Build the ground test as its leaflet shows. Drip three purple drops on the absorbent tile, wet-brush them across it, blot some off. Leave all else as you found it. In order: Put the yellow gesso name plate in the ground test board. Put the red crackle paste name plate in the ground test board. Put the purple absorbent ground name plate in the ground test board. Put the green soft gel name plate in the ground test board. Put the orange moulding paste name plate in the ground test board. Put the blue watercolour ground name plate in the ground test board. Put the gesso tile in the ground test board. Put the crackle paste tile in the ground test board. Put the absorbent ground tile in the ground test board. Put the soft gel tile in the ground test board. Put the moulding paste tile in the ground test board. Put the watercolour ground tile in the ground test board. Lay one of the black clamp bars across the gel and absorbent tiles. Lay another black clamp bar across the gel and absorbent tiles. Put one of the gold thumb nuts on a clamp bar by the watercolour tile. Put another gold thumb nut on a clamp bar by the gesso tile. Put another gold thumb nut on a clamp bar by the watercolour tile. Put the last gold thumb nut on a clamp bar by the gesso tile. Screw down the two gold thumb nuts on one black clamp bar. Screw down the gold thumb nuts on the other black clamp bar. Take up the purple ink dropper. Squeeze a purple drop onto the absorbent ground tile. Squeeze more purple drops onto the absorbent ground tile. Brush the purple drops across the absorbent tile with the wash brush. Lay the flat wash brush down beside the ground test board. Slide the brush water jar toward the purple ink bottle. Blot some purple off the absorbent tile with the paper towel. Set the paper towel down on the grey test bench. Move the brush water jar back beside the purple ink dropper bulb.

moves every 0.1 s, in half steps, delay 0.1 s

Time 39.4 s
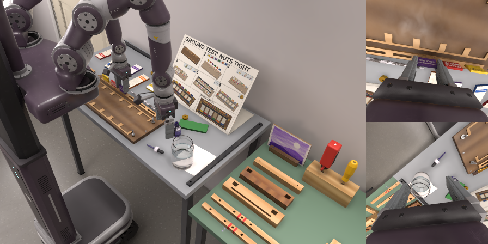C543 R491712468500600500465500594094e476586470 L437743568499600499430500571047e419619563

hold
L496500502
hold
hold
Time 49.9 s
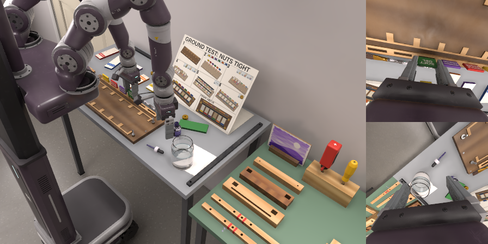C543 R491712468500600500465500594094e476586470 L449741557500600500429500571047e420620552

L500510500
L498510500
L496496500
hold
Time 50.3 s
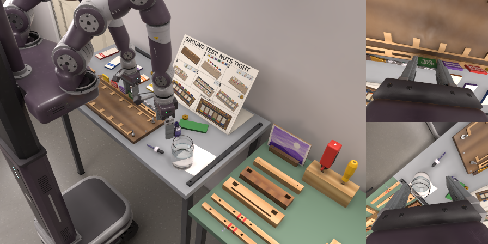C543 R491712468500600500465500594094e476586470 L449744557500600500429500571047e421623552

hold
hold
hold
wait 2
L498500500
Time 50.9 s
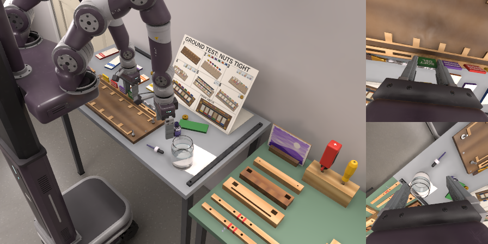C543 R491712468500600500465500594094e476586470 L449742557500600500429500570047e420621552

hold
L498502500
hold
L500500500
L500500498
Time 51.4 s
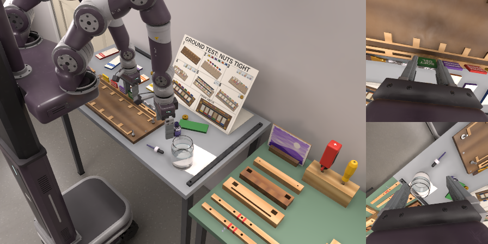C543 R491712468500600500465500594094e476586470 L449743557500600500429500571047e421622552

L498502498
hold
L498502502
L496502502
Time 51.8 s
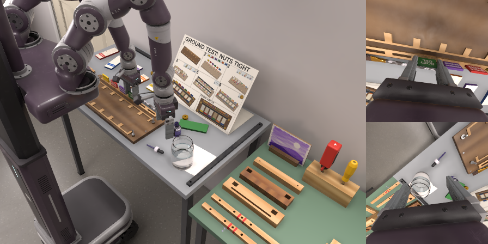C543 R491712468500600500465500594094e476586470 L449743557500600500429500571047e421623552

hold
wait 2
L498500500
L498504500
L498504500
